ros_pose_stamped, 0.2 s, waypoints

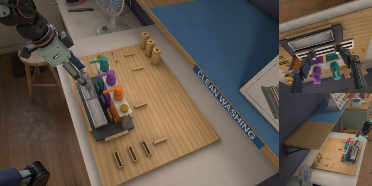R 476 59 152, 40 -14 -90, 33 94 0, 80. Base. Camera 250 -398 671, 48 41 -78, 72 -69 8
pose: {position: {x: 0.4762, y: 0.0589, z: 0.1518}, orientation: {x: 0.162, y: 0.962, z: -0.038, w: 0.215}}
gripper: {position: 0.0805}
base: {forward: 0.0000, left: 0.0000, turn_left: 0.000}

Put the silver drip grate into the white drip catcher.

pose: {position: {x: 0.4684, y: 0.0252, z: 0.1133}, orientation: {x: 0.163, y: 0.962, z: -0.039, w: 0.216}}
gripper: {position: 0.0719}
base: {forward: 0.0000, left: 0.0001, turn_left: 0.000}
